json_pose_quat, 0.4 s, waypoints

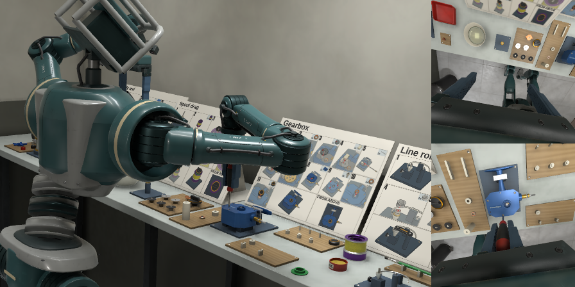R 395 -107 939, 0 0 -100, 10 -100 0, 20. L 331 276 1131, 0 0 -100, 0 -100 0, 110. Base. Camera -811 -1435 1416, 64 74 -20, 76 -64 5
{"right": {"position": [0.395, -0.107, 0.939], "rotation": [0.002, -0.999, -0.050, -0.002], "gripper": 0.020}, "left": {"position": [0.331, 0.276, 1.131], "rotation": [0.000, 1.000, 0.000, 0.000], "gripper": 0.110}, "base": [0.000, 0.000, 0.000]}

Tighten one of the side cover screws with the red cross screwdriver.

{"right": {"rotation": [0.000, -0.916, -0.401, -0.002], "gripper": 0.000}, "left": {"position": [0.330, 0.276, 1.131]}}
